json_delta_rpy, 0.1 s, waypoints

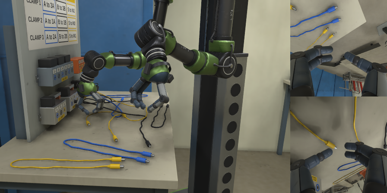R 510 -83 50, -9 34 -94, -69 65 30, 26, tips 0 -22 129, 12 22 131, -12 21 131. L 464 346 182, 34 7 -94, -27 96 -3, 26, tips 0 22 130, 12 -21 131, -12 -21 131. Base. Camera 778 987 405, -43 -87 -25, -90 44 1

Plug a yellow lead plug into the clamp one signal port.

{"right": {"position": {"x": 9.0, "y": -8.9, "z": 0.0}, "rotation": {"roll": -4.4, "pitch": -8.4, "yaw": 24.8}, "thumb": {"thumb_x": 0.0, "thumb_y": 0.0, "thumb_z": -0.1}, "index": {"index_x": 0.0, "index_y": -0.7, "index_z": -1.1}, "middle": {"middle_x": 0.0, "middle_y": 1.7, "middle_z": 1.0}}, "left": {"position": {"x": 0.0, "y": 0.1, "z": 0.0}, "rotation": {"roll": -0.3, "pitch": 0.3, "yaw": 0.0}, "thumb": {"thumb_x": 0.0, "thumb_y": 0.2, "thumb_z": 0.1}, "index": {"index_x": 0.0, "index_y": -0.1, "index_z": -0.1}, "middle": {"middle_x": 0.0, "middle_y": -0.1, "middle_z": -0.1}}, "base": {"forward": 0.1, "left": -0.3, "turn_left": 0.0}}
